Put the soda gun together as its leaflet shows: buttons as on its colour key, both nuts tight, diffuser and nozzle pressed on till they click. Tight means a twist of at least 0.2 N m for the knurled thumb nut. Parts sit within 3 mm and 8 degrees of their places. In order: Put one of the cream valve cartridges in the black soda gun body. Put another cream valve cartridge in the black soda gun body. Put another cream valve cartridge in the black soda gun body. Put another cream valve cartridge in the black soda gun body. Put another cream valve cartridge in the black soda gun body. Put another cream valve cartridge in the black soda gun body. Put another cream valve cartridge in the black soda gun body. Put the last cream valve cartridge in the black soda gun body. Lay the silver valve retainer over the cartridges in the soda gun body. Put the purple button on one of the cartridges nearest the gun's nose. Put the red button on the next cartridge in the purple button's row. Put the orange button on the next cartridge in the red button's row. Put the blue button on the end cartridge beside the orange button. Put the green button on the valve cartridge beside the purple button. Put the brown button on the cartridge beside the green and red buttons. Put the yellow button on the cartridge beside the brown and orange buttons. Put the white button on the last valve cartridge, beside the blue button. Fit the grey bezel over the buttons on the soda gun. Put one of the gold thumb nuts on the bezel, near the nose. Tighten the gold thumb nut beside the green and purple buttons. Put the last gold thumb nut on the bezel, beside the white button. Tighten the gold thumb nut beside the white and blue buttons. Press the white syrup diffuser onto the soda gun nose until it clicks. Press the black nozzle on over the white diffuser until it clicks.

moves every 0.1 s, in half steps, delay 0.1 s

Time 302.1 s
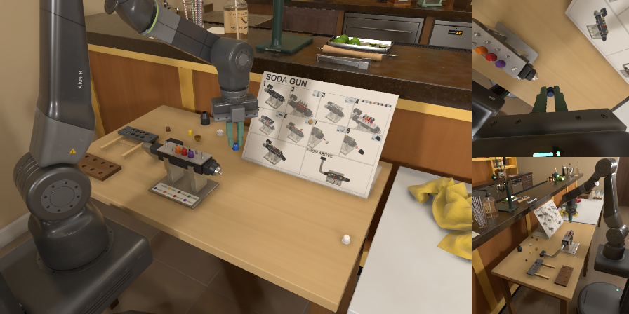C533 R497620444500600499597500525014e434504408

R398500537502500501500
R396500537
R396500535
R400500536
R407504534
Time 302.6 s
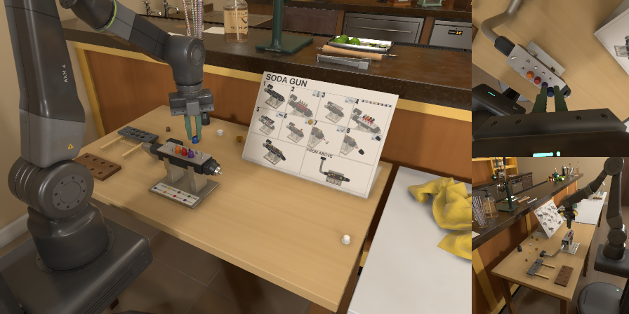C533 R469620454501600500597499525014e421501404

R430518526
R456530516
R479532509
R493526502
R500514500
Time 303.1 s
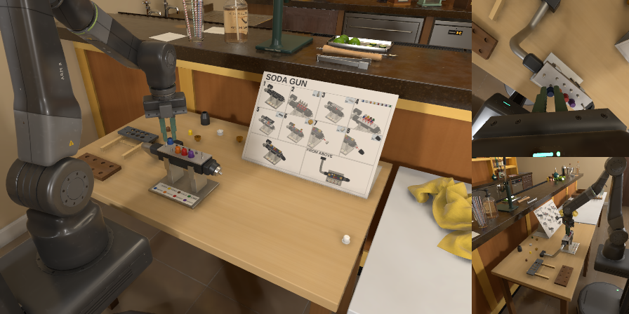C533 R453626460500600500597500525014e417501406

hold
hold
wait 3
R502502499
hold
R500500500
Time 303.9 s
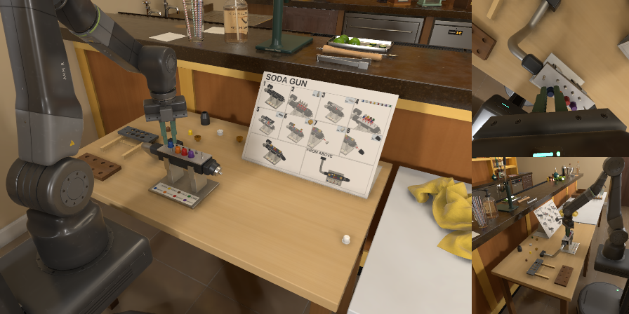C533 R453628460500600500597500525014e417501408

hold
hold
R501502498
R501504498
R498506499
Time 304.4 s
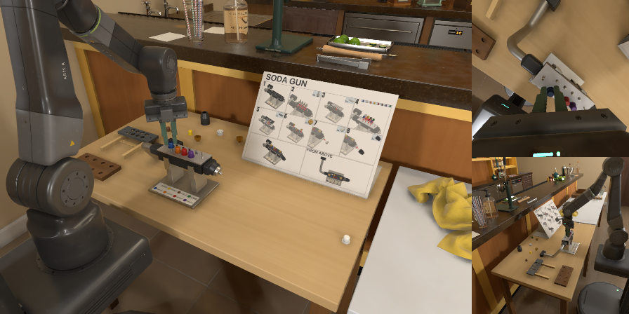C533 R453628460500600500597500525014e418502408

R498508499
R501510498
R501508498
R500504500
hold
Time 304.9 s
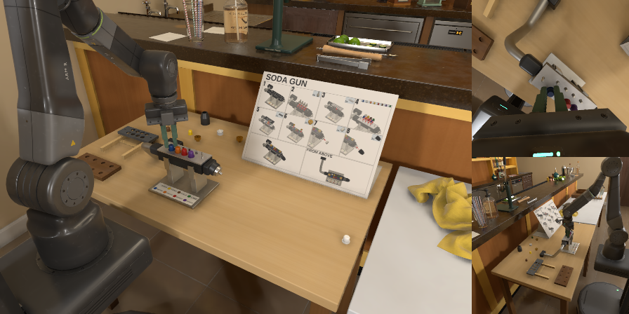C533 R453631460500600500597500525014e418502410

hold
hold
R499500498500500500510
R499500498500500500509
hold
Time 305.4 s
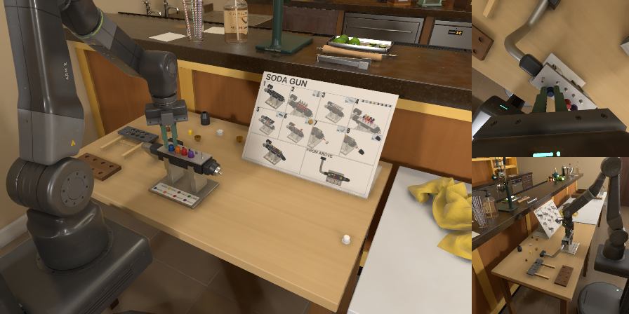C533 R453631460500600500597500525016e418502410

hold
R500490500500502500500
R500474500501506498500
R507468506499514498500
R516470515499526496500
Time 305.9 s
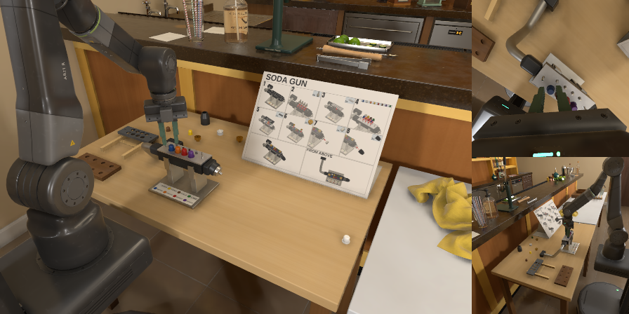C533 R453627460501600500598499521023e417501408

R529482531499532496500
R538496542500534494500
R544506550500534494500
R545510552500534494500
R545512552502534494500
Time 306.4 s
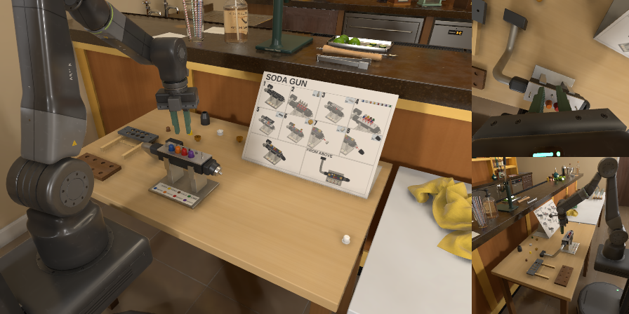C533 R463625471505600498599495491023e420503414

R544510550502536494500
R544510550502536492500
R544510550502534492500
R544510550502534492500
R544510550504534493500
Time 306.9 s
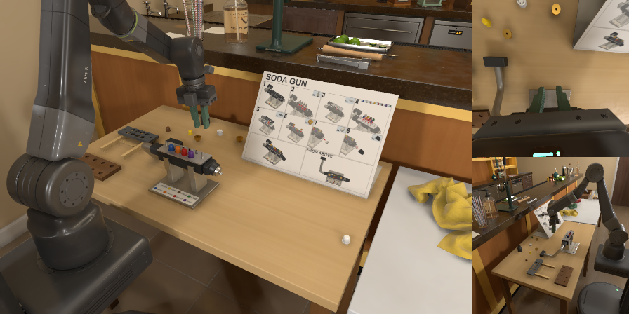C533 R475628485510599497590489458023e427510428

R546510551504534493500
R546508551504534493500
R544510550505534491500
R542510549505534491500
R544510550504534493500
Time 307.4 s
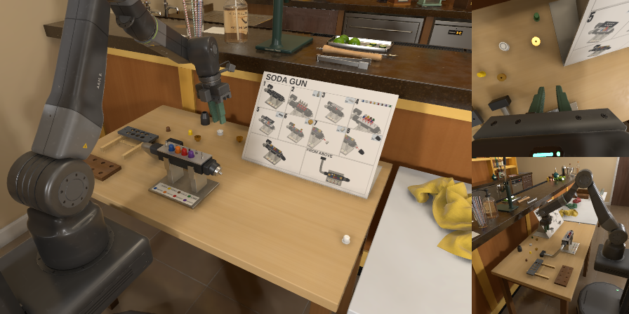C533 R488632499516599495571485431023e434518441

R546508551506534493500
R544510550507534491500
R544510550507534491500
R544510550507534491500
R544508550507534491500
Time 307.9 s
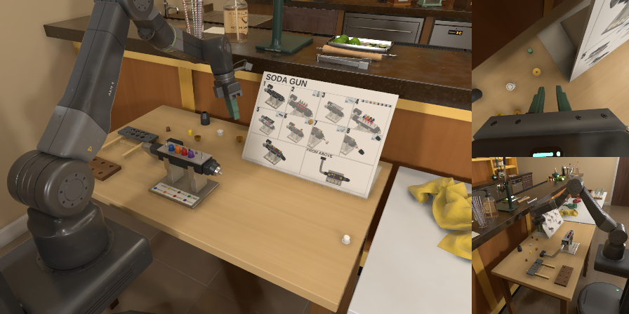C533 R500635514521598494543485411023e440529452

R542510549507534491500
R541514547509534490500
R538518542509534490500
R533524537509532492500
R529532531509532492500
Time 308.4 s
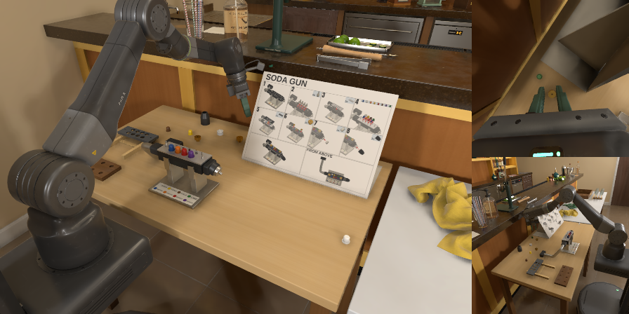C533 R512639527527596492510489401023e446543463

R524538524509534490500
R518542518509532490500
R511548513509532490500
R506548508509526492500
R502540501507518496500
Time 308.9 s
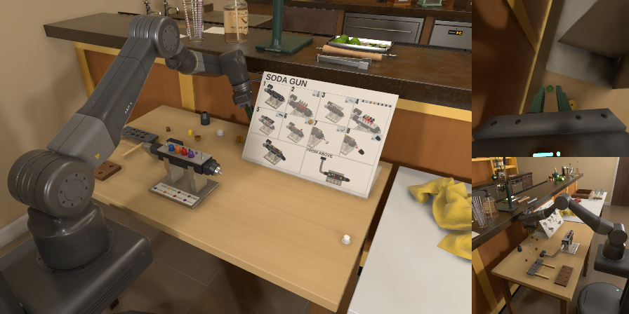C533 R517651533532594490479497402023e450556470

R501524498505510497500
hold
R498500499
hold
hold
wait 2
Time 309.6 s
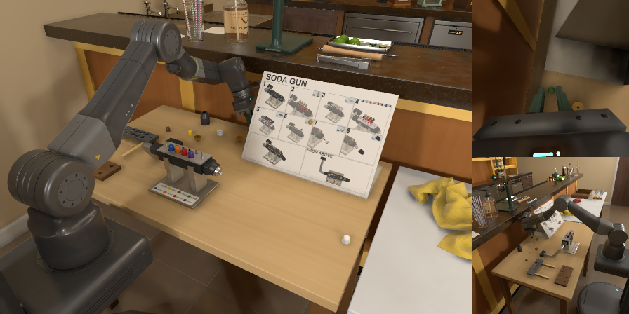C533 R517656533533594491473500404023e450559471

hold
R499496498
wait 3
R501500496
R502500494
R501506496
R499512498
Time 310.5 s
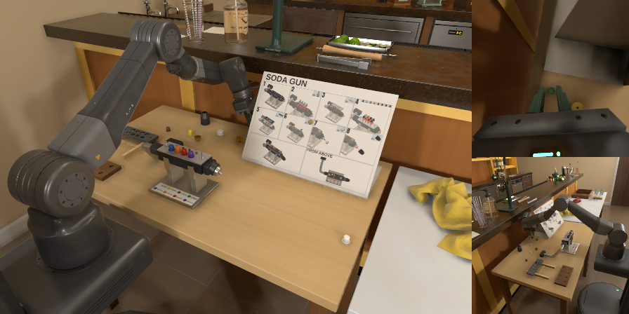C533 R518656532533594491473500404023e450558471

R499518498
R499520498
R501516498
R501508498
hold
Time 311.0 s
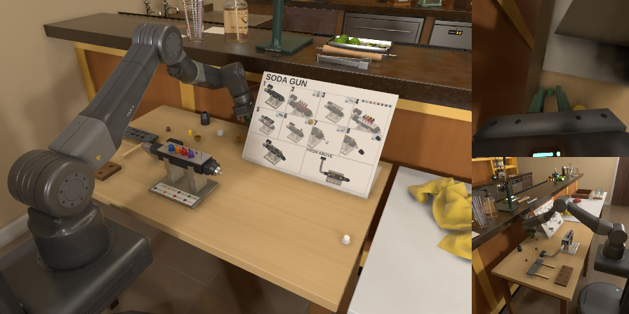C533 R518661532533594491473500404023e451561472

hold
hold
R498498499500500500478
hold
hold
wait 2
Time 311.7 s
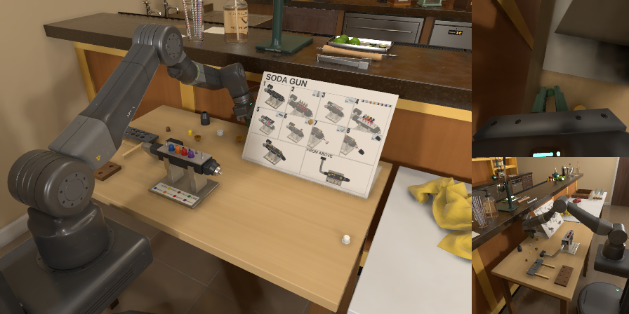C533 R518661532533594491473500404014e451561472

hold
R499488498500496500500
R499468498499488504500
R495452495498478506500
R490446491498470508500
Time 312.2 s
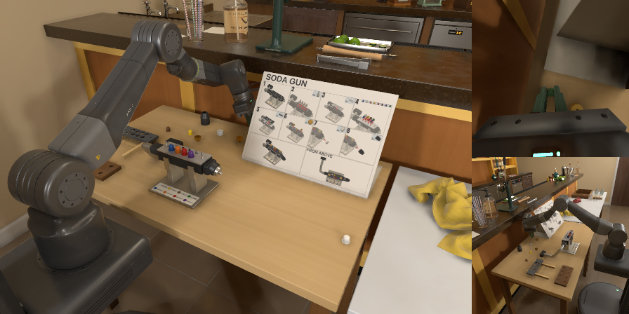C533 R517657532532595492479499402014e450559471

R485446487495466509500
R480450482495466509500
R476456476498466508500
R471462471498466508500
R466470467498466508500
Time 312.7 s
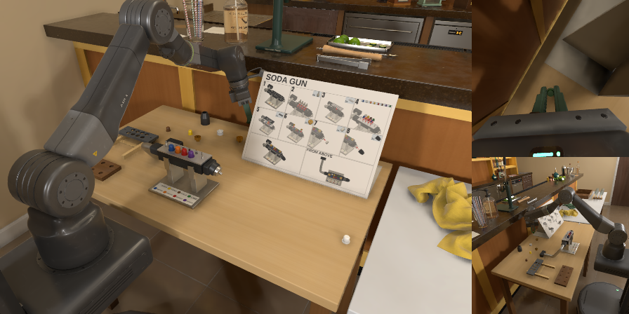C533 R512643528526597499512496401014e448545464

R461476462500464508500
R454480456500464506500
R452484451500466506500
R450488450498466506500
R450490450501464504500
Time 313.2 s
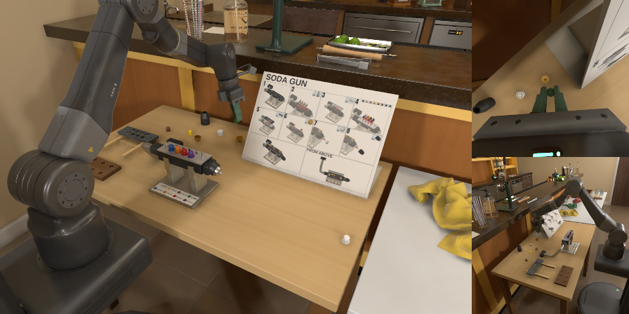C533 R500638516519598506544497410014e442531453

R448488448501464504500
R444486442501466504500
R445486438501466504500
R449486438501464502500
R452486441503464503500
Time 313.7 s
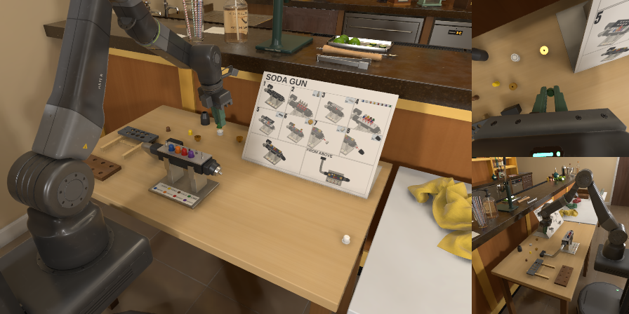C533 R486635501512598513572500430014e435518440

R458486442503464503500
R465486442504464501500
R468484443504464501500
R472484446504466501500
R478486446504466501500
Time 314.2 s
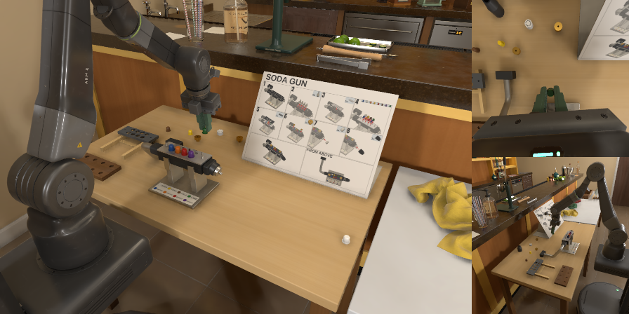C533 R476631486505598520591503459014e430509426

R482486447506464500500
R488486449507464498500
R492484448507464498500
R495482445507466498500
R497482439507468498500
